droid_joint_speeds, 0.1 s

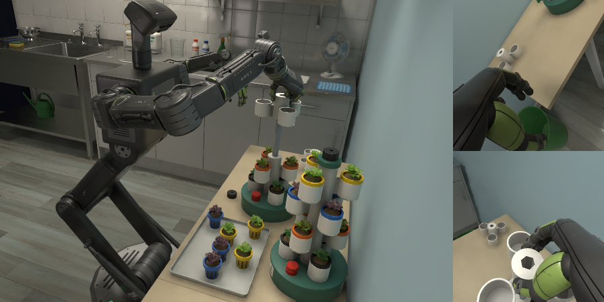R joints 105 27 -75 85 103 -65 43, 501 38 415, -25 46 -85, 87 49 1, 39, tips 15 19 124, 24 72 125, 6 72 125, -10 43 56, -22 42 51. L joints 107 128 -89 108 112 -83 -49, 205 538 212, 0 0 -100, -86 50 0, 62, tips 15 -9 125, 24 -85 125, 6 -85 125, -10 -40 66, -21 -39 59. Torso joints 381. Base. Camera 649 -1027 734, -26 86 -44, 95 32 6

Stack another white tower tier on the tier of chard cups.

[-0.25, 0.14, -0.08, 0.31, -0.20, 0.22, 0.08, 0.75, 0.000, 0.000, 0.000, 0.000, 0.000, 0.000, 0.000, 0.000, 0.000, 0.000, 0.000, 0.000, 0.000, 0.000, 0.000, 0.00, 0.00, 0.00, 0.00, 0.00, 0.00, 0.00, 0.36, 0.000, 0.000, 0.000, 0.000, 0.000, 0.000, 0.000, 0.000, 0.000, 0.000, 0.000, 0.000, 0.000, 0.000, 0.000, 0.000, 0.000, 0.000, 0.00]
